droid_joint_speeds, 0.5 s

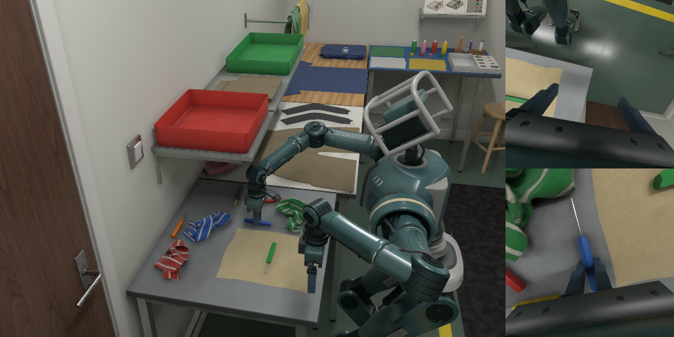R joints 94 15 -106 72 -81 77 -121, 537 -60 15, 0 0 -100, 7 100 0, 18. L joints 24 108 -7 131 -65 93 -143, 280 360 181, 0 0 -100, 0 100 0, 110. Torso joints 296. Base. Camera 207 1336 1095, 21 -84 -51, -97 -22 -3

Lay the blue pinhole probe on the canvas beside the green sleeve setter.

[0.12, -0.13, 0.07, 0.09, 0.07, 0.10, 0.43, 0.87, 0.00, 0.00, 0.00, 0.00, 0.00, 0.00, 0.00, 0.00, 0.000, 0.000, 0.000, 0.000]
